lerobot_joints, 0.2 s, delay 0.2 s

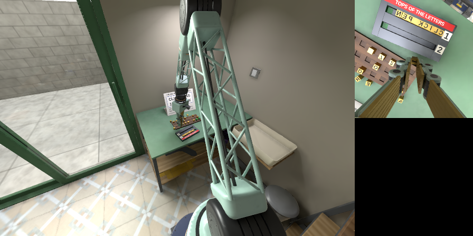R joints 17 45 108 0 27 -40, 747 -212 83, 0 0 -100, -39 92 0, 13. Torso joints 144. Base. Camera 56 171 804, 68 -35 -64, -46 -89 0
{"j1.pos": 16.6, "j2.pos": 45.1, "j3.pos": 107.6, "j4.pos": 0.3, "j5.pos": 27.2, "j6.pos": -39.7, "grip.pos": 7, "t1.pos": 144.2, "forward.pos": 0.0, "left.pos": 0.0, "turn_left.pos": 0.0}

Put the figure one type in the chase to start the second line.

{"j1.pos": 16.6, "j2.pos": 44.3, "j3.pos": 110.2, "j4.pos": -0.4, "j5.pos": 25.7, "j6.pos": -2.2, "grip.pos": 0, "t1.pos": 144.2, "forward.pos": -0.1, "left.pos": 0.0, "turn_left.pos": 0.0}
